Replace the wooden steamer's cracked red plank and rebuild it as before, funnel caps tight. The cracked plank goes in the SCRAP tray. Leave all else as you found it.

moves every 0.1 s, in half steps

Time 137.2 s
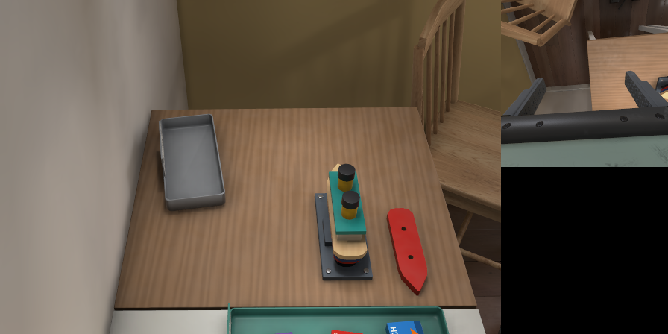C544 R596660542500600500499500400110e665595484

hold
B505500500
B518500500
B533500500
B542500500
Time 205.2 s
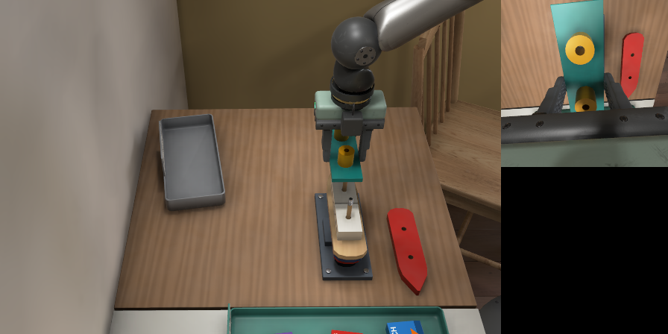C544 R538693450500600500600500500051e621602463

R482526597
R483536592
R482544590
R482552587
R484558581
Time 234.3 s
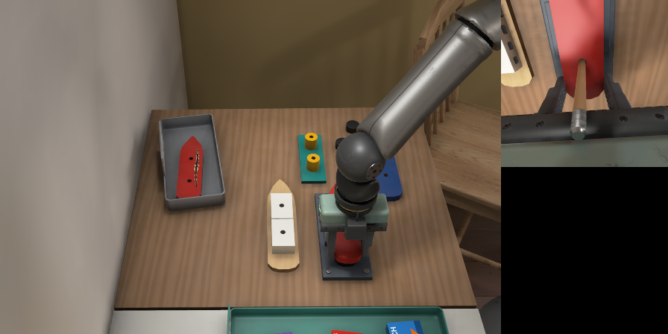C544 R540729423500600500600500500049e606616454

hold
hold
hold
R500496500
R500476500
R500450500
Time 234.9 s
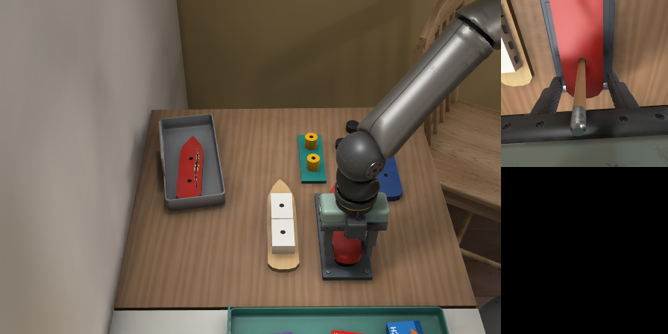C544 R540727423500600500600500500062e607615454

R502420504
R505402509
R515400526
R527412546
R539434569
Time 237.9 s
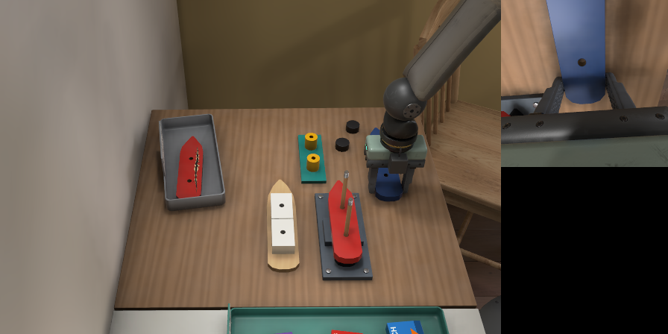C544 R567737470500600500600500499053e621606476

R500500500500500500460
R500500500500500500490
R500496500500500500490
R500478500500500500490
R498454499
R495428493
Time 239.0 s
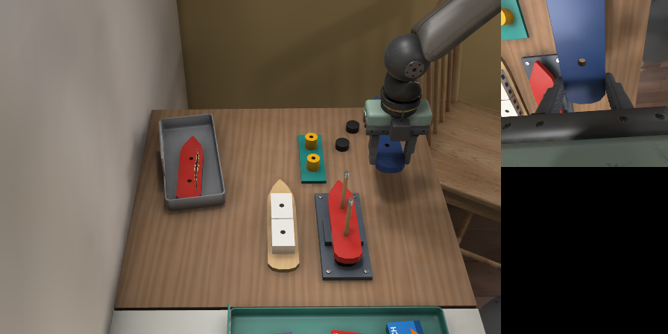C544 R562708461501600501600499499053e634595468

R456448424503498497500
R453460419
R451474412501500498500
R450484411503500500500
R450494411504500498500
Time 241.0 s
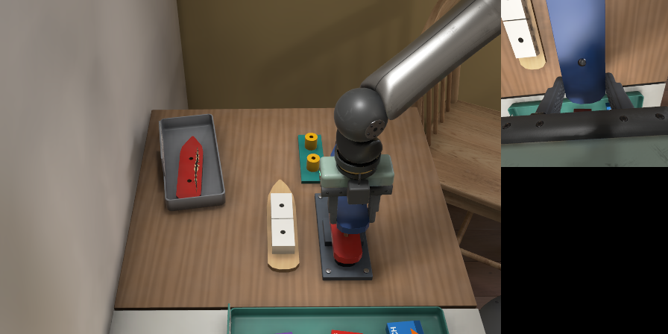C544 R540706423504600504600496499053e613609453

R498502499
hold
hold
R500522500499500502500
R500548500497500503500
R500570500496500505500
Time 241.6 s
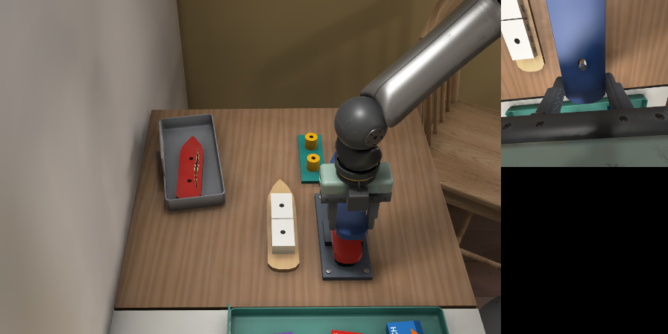C544 R540711423503600503600497499053e611610453

R502574501495500506500
R502560501496500505500
R500538503
R500518500
hold
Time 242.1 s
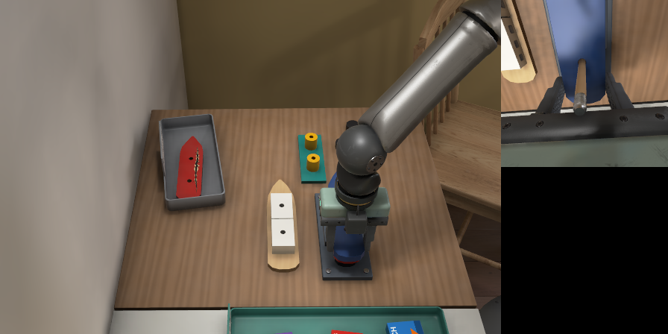C544 R540725423500600500600500499053e607614454

hold
hold
R500502500500500500513
hold
hold
hold
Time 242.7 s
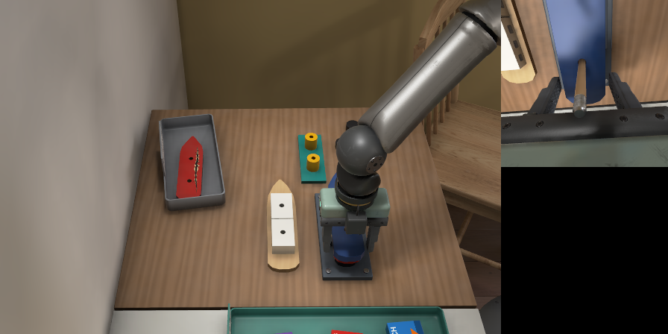C544 R540725423500600500600500499066e607614454

R500496500
R500480500
R500458500
R499434502
R493416505
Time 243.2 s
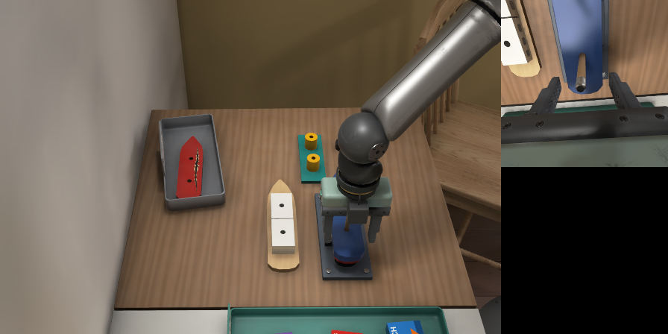C544 R540716423500600500600500499066e611610454

R483410511
R469416518
R452442530
R439474538
R430512543
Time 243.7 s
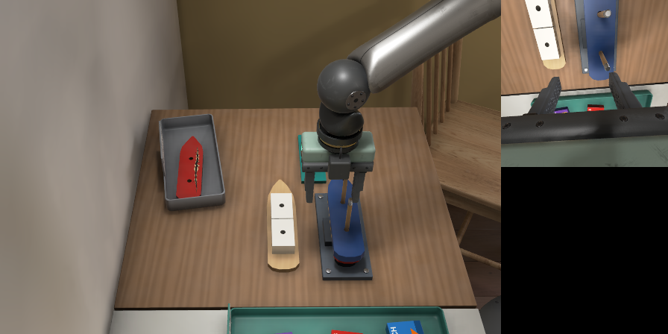C544 R530698429500600500600500499066e611610457

R429538545
R435560540502498501500
R446574533
R458582525
R469584518
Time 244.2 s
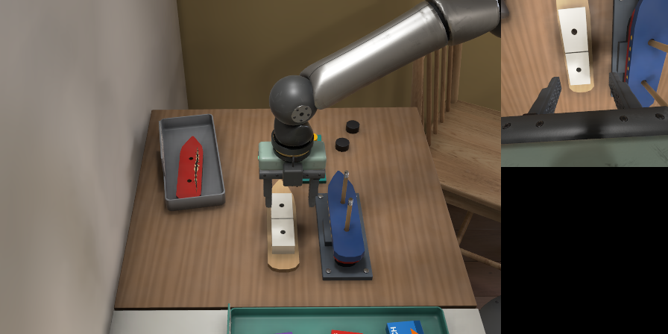C544 R514715439500600500600500500066e597627459

R484568510
R495548503e485526508
R500522500
R500508500
hold
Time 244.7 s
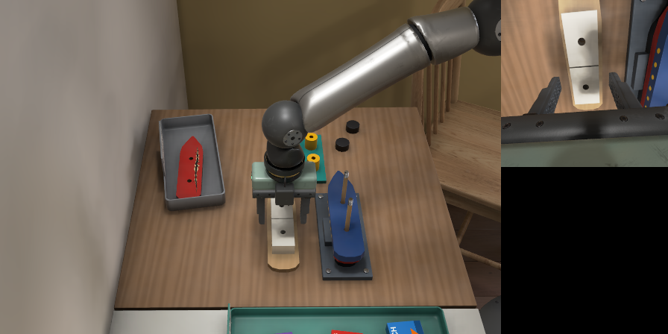C544 R512726441500600500600500500066e594634460

hold
R500512500498500499506
R500526500
R499538502
R500542500
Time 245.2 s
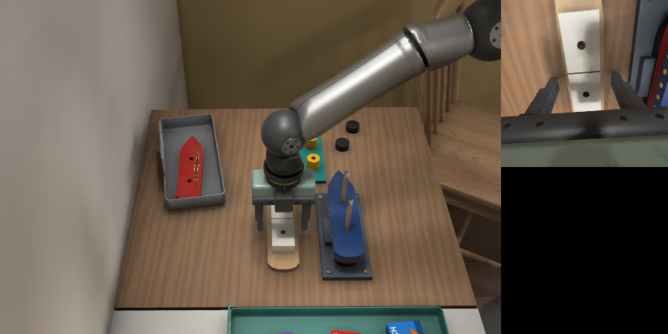C544 R512732441500600500600500500072e592637460

R500538500
R500526500
R500514500
hold
hold
hold
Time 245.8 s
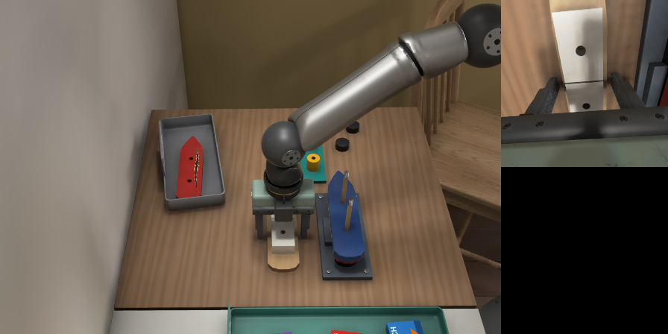C544 R512737441500600500600500500072e591640460

R500500500500500500460
R500500500500500500460
R500500500500500500460
R500500500500500500490
R500488500500500500490
R500466500500500500490
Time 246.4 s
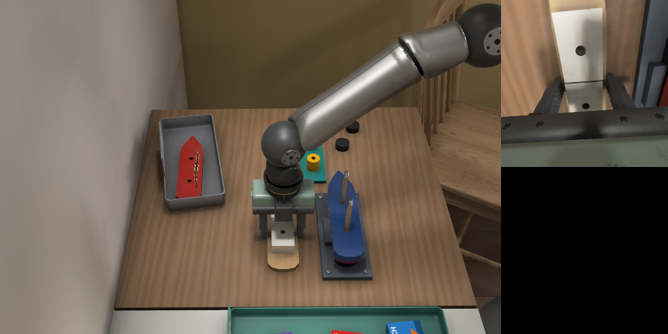C544 R512737441500600500600500500057e591639460

R501438498
R504412498
R513398497
R524396496
R542406493500500497500
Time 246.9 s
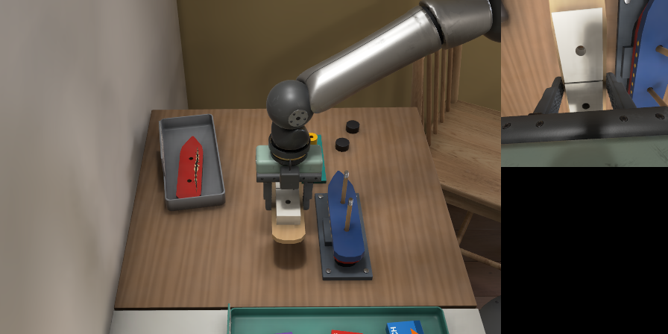C544 R514713440500600500600500500057e598626461

R561416489498500496500
R578434485495500496500
R589454484497502495500
R584476484497500495500
R566490487
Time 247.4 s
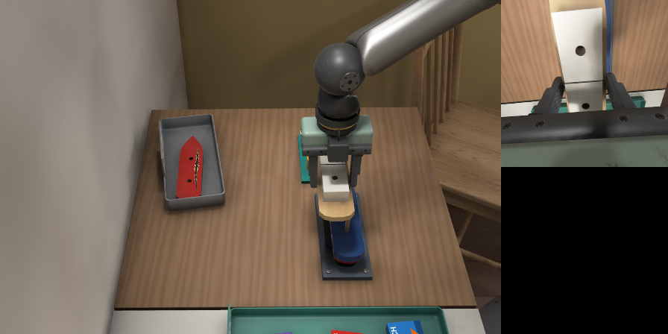C544 R535698436503600497600497500057e615608462

R540498492
R517500496500500497500
hold
hold
hold
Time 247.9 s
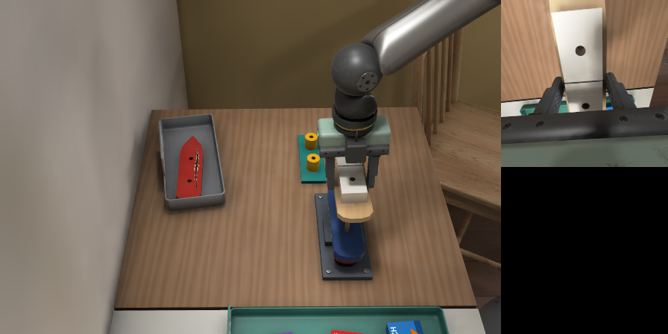C544 R540698435505600496600495500057e618605462

R500512500
R503522500
R503524500498500499500
R500520500
R499516502
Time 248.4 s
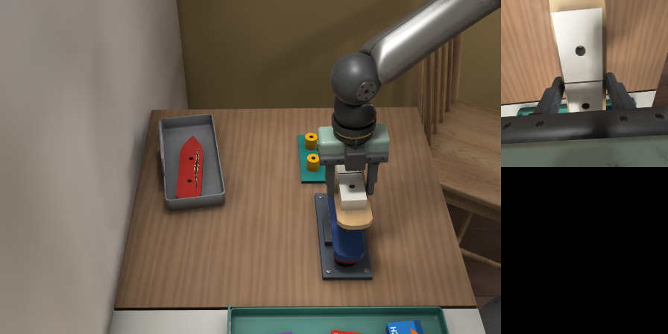C544 R541703435505600496600495500057e616606463

R499510502
R499510502
R499510502
R500506500
hold
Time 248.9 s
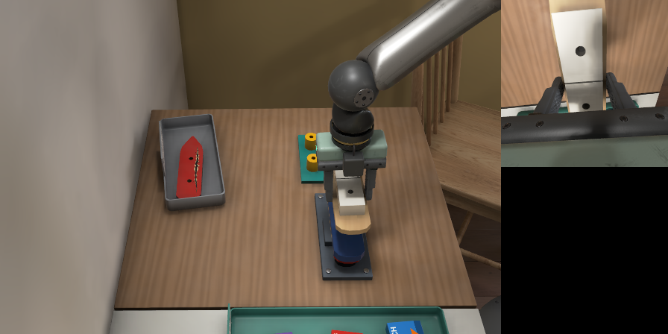C544 R540705435505600496600495500057e615607463

hold
R500508500
R500518500
R500528500502500504500
R500536500503500505500
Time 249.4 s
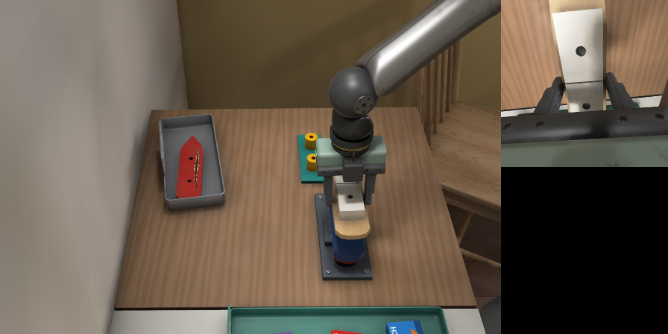C544 R540709435504600496600496500057e614608463

R500546500506500505500
R501554498506500505500
R501544498503500505500
R500526500
R500510500
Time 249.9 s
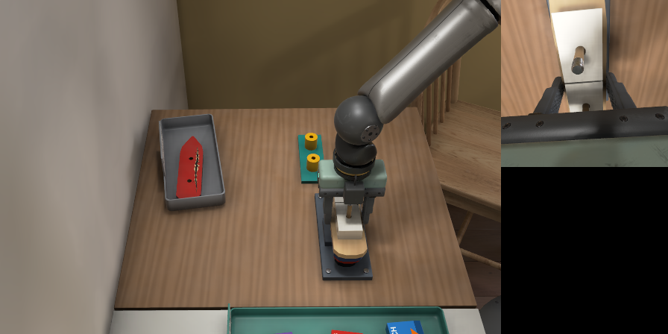C544 R540721435500600499600500500057e611611461

hold
hold
R500502500500500500513
hold
hold
hold
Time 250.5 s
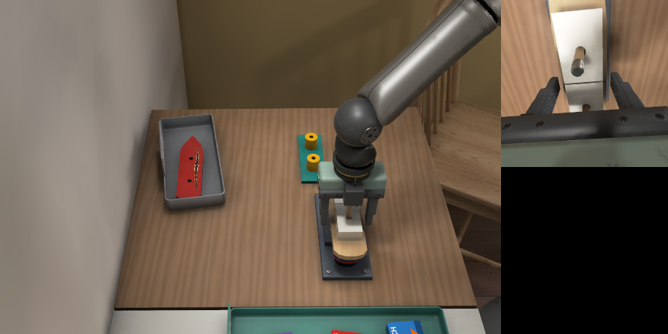C544 R540721435500600499600500500070e611611461

R500488500
R500464500
R498448514
R493446539
R488460568
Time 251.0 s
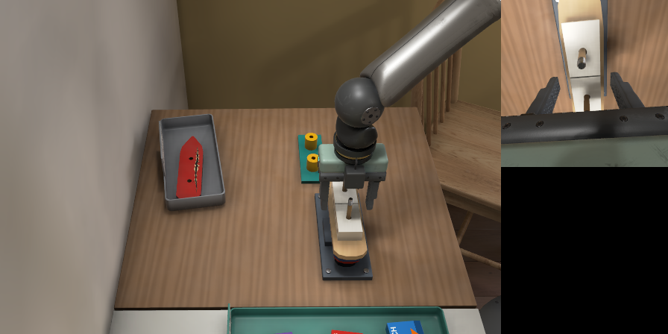C544 R540712439500600500600500500070e615608463

R481480591
R478502604
R478516607
R479524605
R479530603502500501500
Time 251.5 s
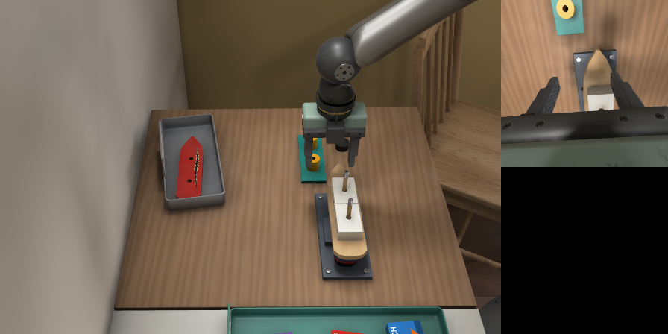C544 R534712466500600499600500500070e614611474

R479536600
R482544597
R486546579
R490542552
R494528529
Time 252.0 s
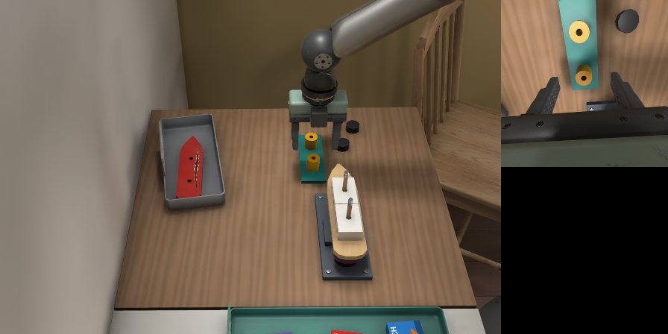C544 R530722488500600500600500500070e609621485

R498514512
R499502502
hold
hold
R500514500500502500496
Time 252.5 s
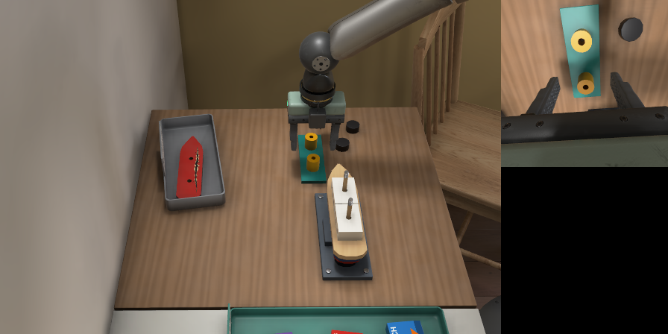C544 R530725491500600500600500500070e609622486

R500530500
R500542500
R500544500
R500538500
R500528500
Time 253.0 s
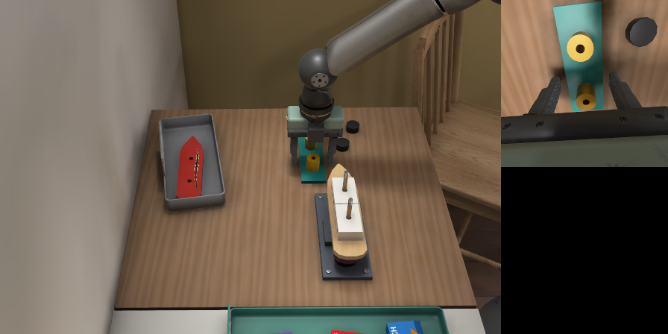C544 R530735491500600500600500499066e605627486

R500514500
hold
hold
hold
R500500500500500500460
R500500500500500500460
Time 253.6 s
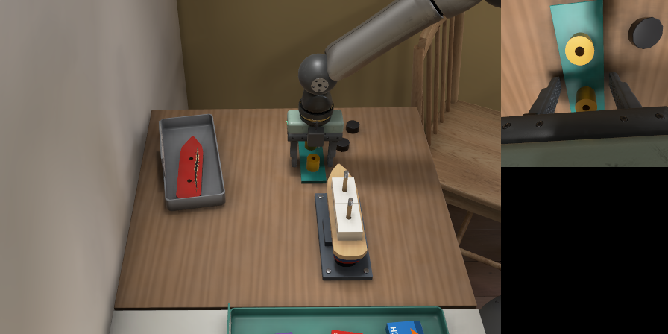C544 R530737491500600500600500499061e605628487

R500500500500500500460
R500500500500500500490
R500488500500500500490
R501466498500500500490
R502438494
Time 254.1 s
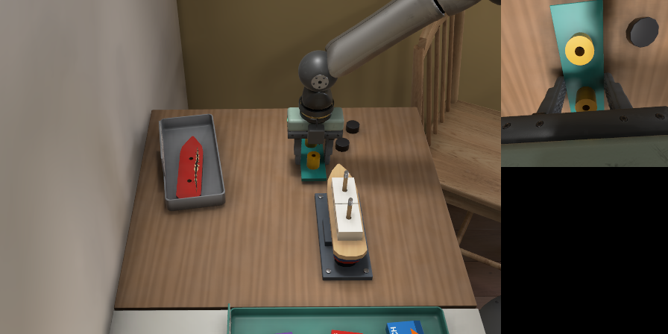C544 R530735491500600500600500499051e606626486

R502414488
R503404474e532456487
R508404460
R512414445500500497500
R514424428498498496500
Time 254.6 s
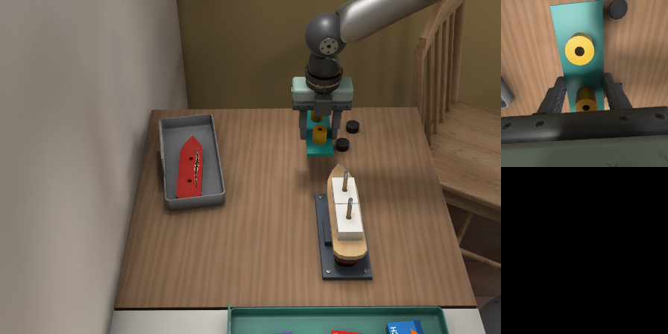C544 R532709482500600500600500499051e614614481

R515438416497498497500
R517452408497500497500
R518466403
R519478399497500497500
R521488397497500497500
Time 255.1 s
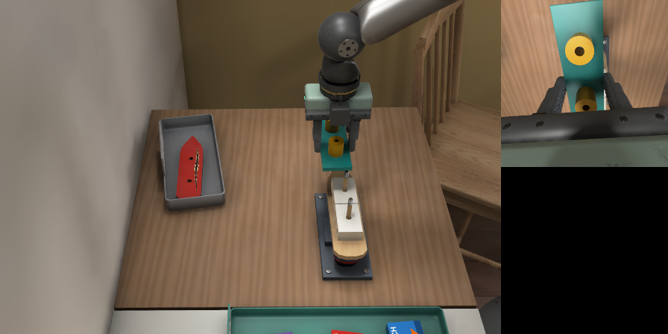C544 R536697456502600498600498499051e619606470

R519496399497500497500
R518502410
R514504433498500499500
R507504461
R503502484
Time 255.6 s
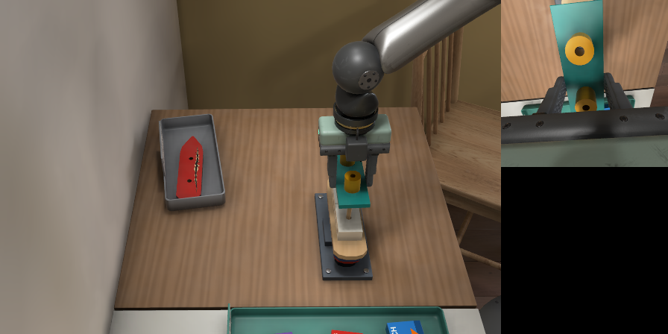C544 R540697436504600496600496499051e618605463

hold
hold
R499500502
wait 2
R500508500
R500518500
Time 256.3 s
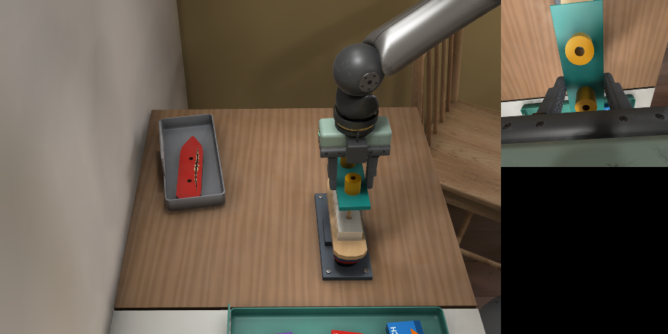C544 R540698435504600496600496499051e618605462

R500520500
R500514500
R498506499
R498502499
R500500500
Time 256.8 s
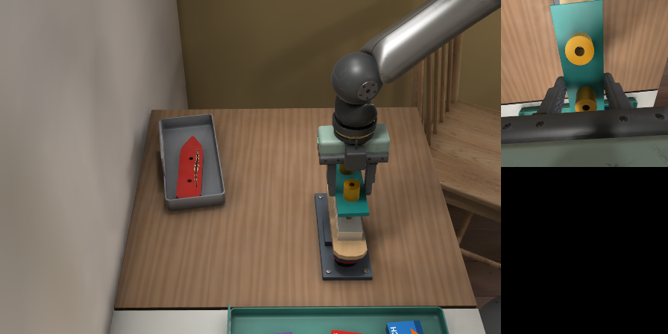C544 R540702435504600496600496499051e617606462

hold
hold
R500504500
R500508500
R500510500
R499510502
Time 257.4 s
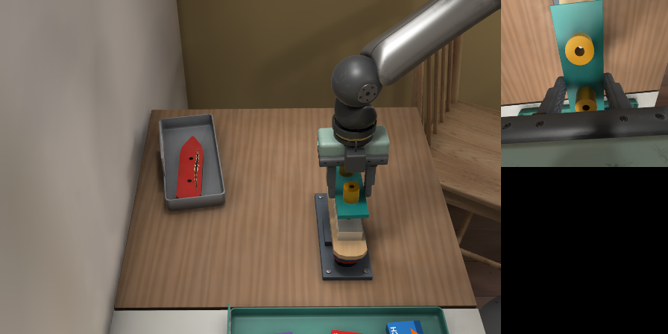C544 R540703435504600496600496499051e616606463

R499512502
R500512500
R500508500
hold
hold
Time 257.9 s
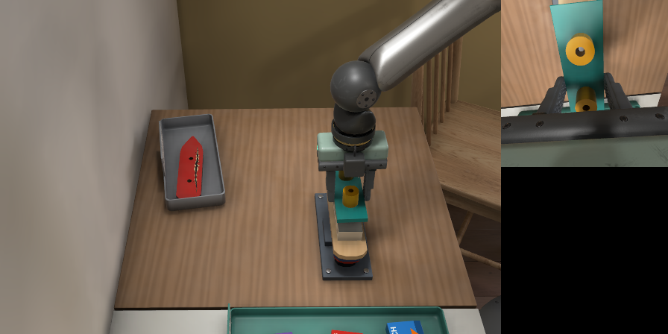C544 R540705435504600496600496499051e615607463

R500508500
R500516500
R500524500505500504500
R501526498506500508500
R501524498505500507500
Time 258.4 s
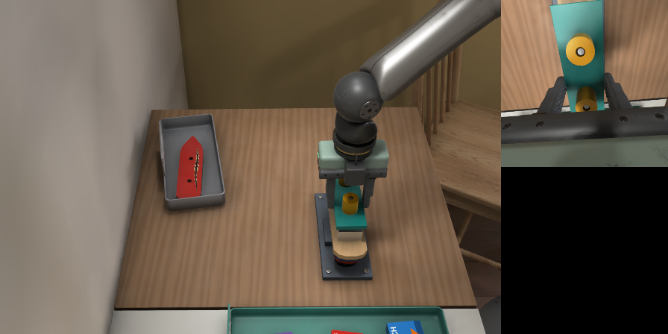C544 R540710435502600498600498499051e615608462

R500518500503500503500
R500510500
hold
hold
R500502500
R500502500502500501513
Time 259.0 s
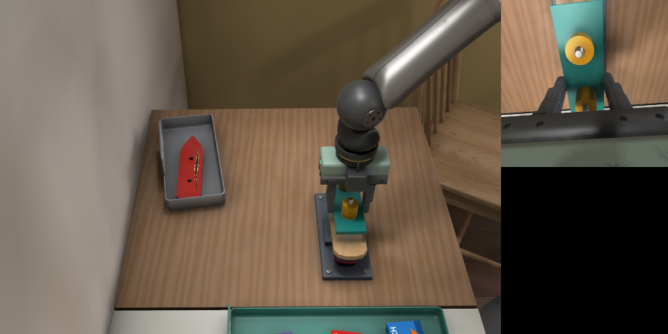C544 R540713435500600500600500499051e614608461

hold
R500502500500500500500
hold
R500496500
R500478500
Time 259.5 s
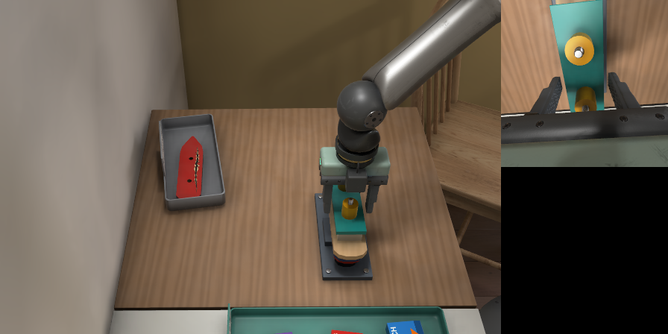C544 R540713435499600500600501499064e614608461

R499458504
R502448520500492500500
R505448541500482500500
R507468569500472500500
R508492590500464500500
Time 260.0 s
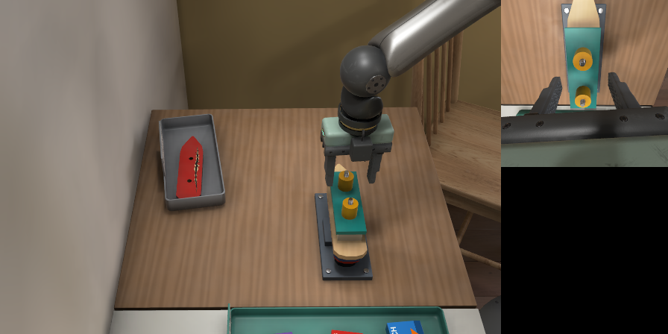C544 R541701444499600500599501512064e621603465

R509512599501460498500
R510524600501460498500
R510534597500462500500
R510540597500462500500
R510542594500462500500
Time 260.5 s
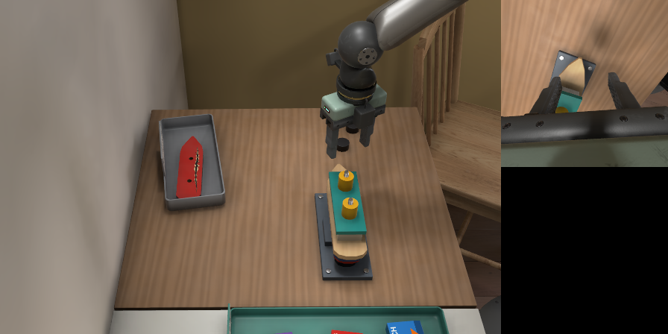C544 R544707469500600500590500544064e623606479

R508546593500462500500
R508550590500464500500
R509554589501464498500
R507556585500466500500
R507556576502470501500
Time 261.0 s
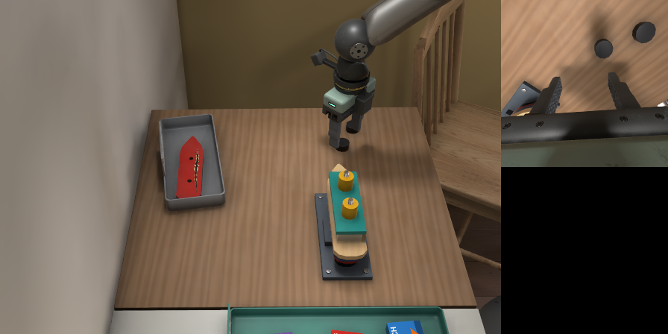C544 R546722496500600500567500575064e622614495

R506548558502478501500
R503538534500486500500
R501522517500492500500
hold
hold
